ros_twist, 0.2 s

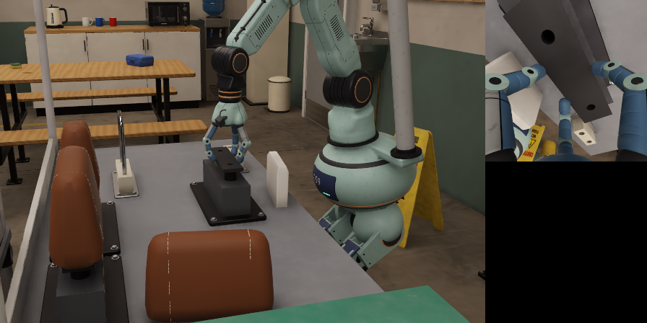R 408 147 136, 1 0 -100, 42 -91 0, 62, tips 0 -38 146, 38 22 146, -32 16 145. Base. Camera 853 1421 566, -34 -89 -31, -94 35 1

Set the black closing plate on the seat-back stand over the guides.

twist: {linear: {x: 0.000, y: 0.000, z: -0.026}, angular: {x: 0.02, y: -0.01, z: 0.00}}
gripper: {position: 0.048}
thumb: {thumb_x: 0.000, thumb_y: 0.000, thumb_z: 0.000}
index: {index_x: 0.000, index_y: 0.000, index_z: 0.000}
middle: {middle_x: 0.000, middle_y: 0.000, middle_z: 0.000}
cmd_vel: {linear: {x: 0.000, y: 0.000}, angular: {z: 0.00}}
